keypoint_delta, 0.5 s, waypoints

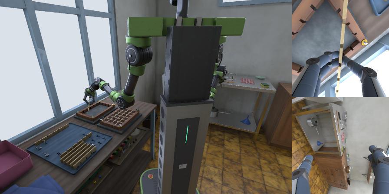R 726 415 1352, 60 28 75, 18 -96 22, 126, tips 0 -75 146, 12 74 147, -12 74 147. L -521 593 1218, -26 96 10, -94 -23 -26, 1, tips 0 10 145, 12 -9 146, -12 -8 147. Base. Camera 721, 0 40 92, 100 1 0

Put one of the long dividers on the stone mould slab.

R500500500i500500500m500500500 L491539548535509503525504478t500492497i500508497m500509496 B500500500
